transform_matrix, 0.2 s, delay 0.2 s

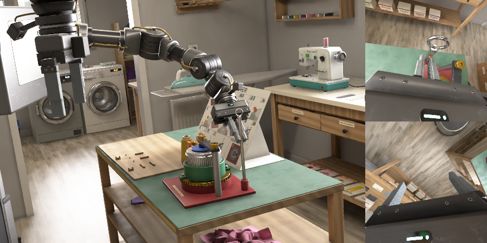R 396 -494 427, 0 0 -100, 0 100 0, 110. L 700 92 179, 26 -66 -71, -93 -37 0, 9. Base. Camera 676 -1294 557, -10 97 -22, 99 8 -10
right matrix: -1.000 0.000 0.000 0.396 0.000 1.000 0.000 -0.494 0.000 0.000 -1.000 0.427; gripper: 0.110
left matrix: 0.259 -0.930 0.261 0.700 -0.659 -0.368 -0.656 0.092 0.706 -0.002 -0.708 0.179; gripper: 0.009
base: 0.000 0.000 0.000

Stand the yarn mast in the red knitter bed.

left matrix: 0.259 -0.930 0.262 0.700 -0.659 -0.368 -0.656 0.093 0.706 -0.003 -0.708 0.167; gripper: 0.000
